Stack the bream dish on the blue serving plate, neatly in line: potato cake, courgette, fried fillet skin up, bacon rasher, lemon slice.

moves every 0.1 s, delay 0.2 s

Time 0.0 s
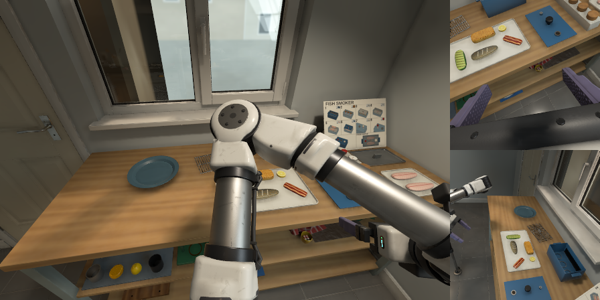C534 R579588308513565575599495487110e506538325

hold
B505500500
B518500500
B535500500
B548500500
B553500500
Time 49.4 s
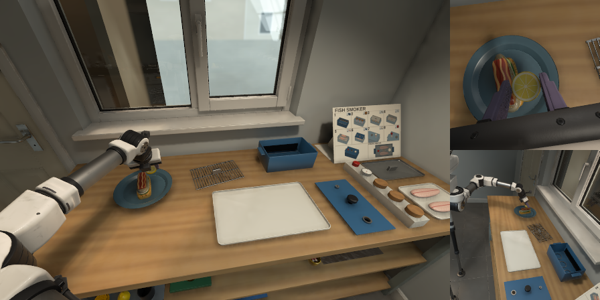C534 R415623394484586549595500533044e415569276

R483519500501497501500
R494512500
R498504499500499500500
R500500500
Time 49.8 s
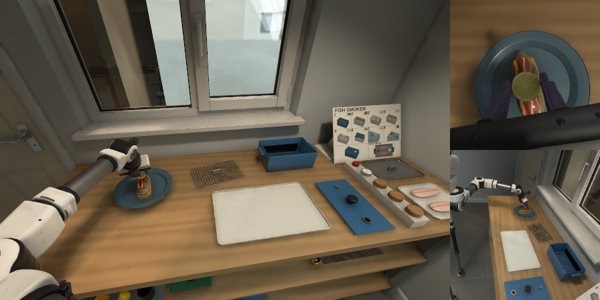C534 R406631394481585548593500537044e415574276

hold
hold
R500504500
R500508501
R500510501
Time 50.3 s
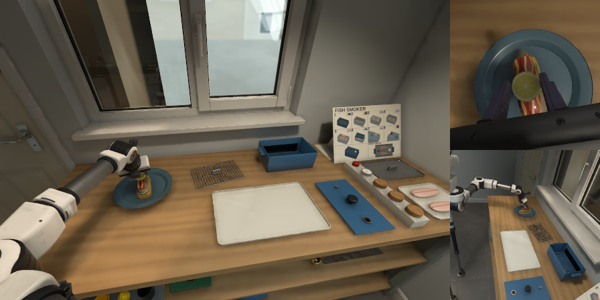C534 R406631394481586548593500537044e415574276

R500508500
R500506500
R500504500500500500514
hold
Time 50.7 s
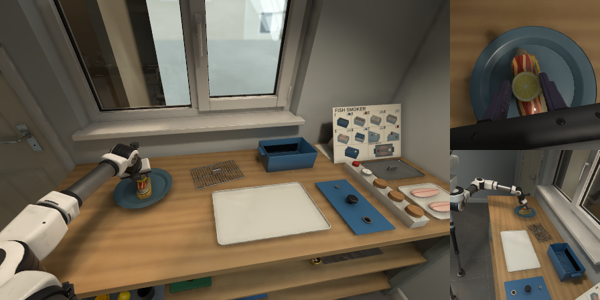C534 R406635395481586548593500537044e415576277

hold
hold
hold
hold
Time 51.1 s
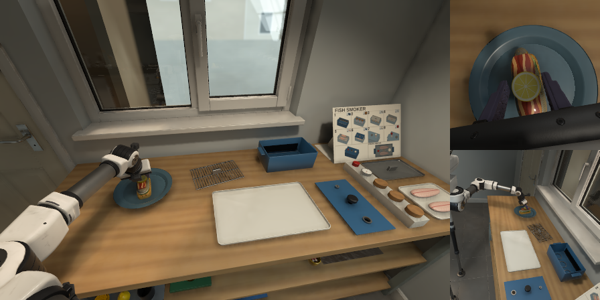C534 R406635395481586548593500537058e415576277

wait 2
R500491498
R501481496
R504471490
R508465484
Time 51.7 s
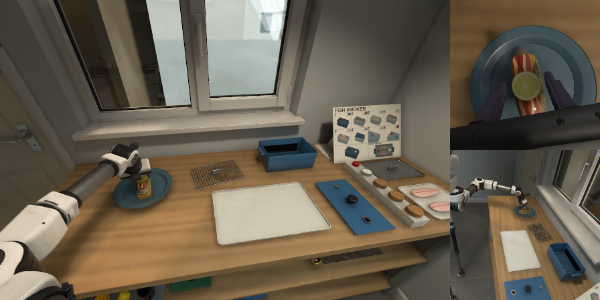C534 R406632394481586548593500537058e414574276

R510460477e497473476
R511459473
R509466478
R506475487
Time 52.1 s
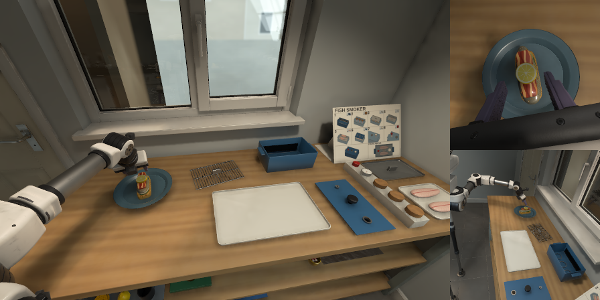C534 R410616385480585548593500537058e413564267

R502487495
hold
hold
hold
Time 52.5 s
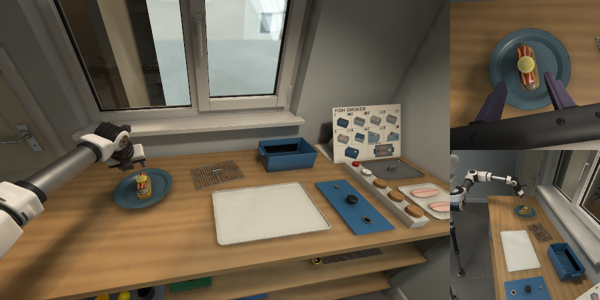C534 R411609382481586548593500537058e413560264

hold
hold
hold
hold
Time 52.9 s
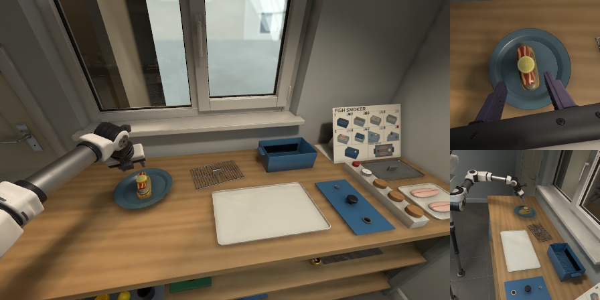C534 R411609382481586548593500537058e413560264

hold
hold
hold
hold
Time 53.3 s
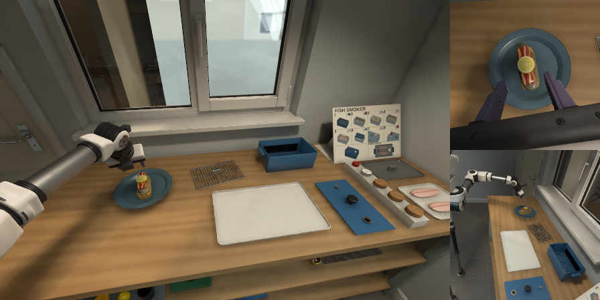C534 R411609382481586548593500537058e413560264

done
